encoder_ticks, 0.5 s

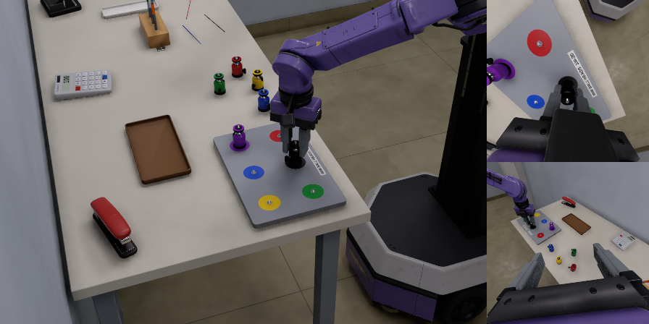R joints 125 76 70 127 87 47 -18, 510 -160 310, 58 59 -55, 79 -59 19, 94. L joints 114 34 41 81 -42 -71 -81, 581 267 56, 0 0 -100, -75 66 0, 27. Torso joints 769. Camera 982 1301 946, -20 -74 -64, -95 30 -5
3470,2915,2843,3495,3032,2580,1839,94,3343,2439,2509,2967,1570,1235,1122,27,769

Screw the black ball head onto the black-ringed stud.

3471,2916,2843,3495,3033,2581,1838,94,3272,2493,2635,2965,1497,1155,490,0,769
